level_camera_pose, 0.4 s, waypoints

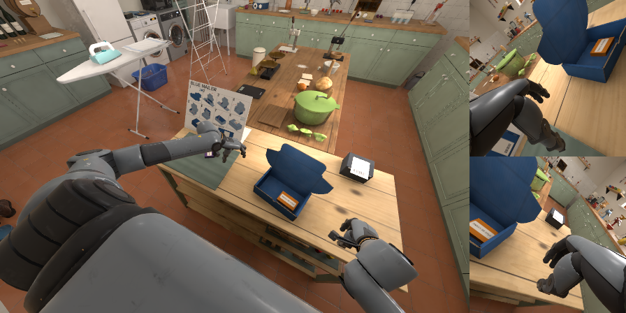R 368 583 116, 0 100 -1, 66 0 75, 33, tips 17 22 124, 26 72 124, 6 72 125, -13 40 67. L -5 617 483, 0 100 0, -92 0 -38, 86, tips 17 4 124, 28 -98 125, 6 -98 125, -13 -40 66. Head 28 52. Camera 1502, 0 78 62, 100 0 0
R592646279500600499566500575033t500500500i500500500m500500500r500500500 L499654371500600500408500462086t500500500i500500500m500500500r500500500 E500500

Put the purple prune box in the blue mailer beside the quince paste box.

R592646279501600499566500575033 L471655394500600500402500482085i500501500 E499500
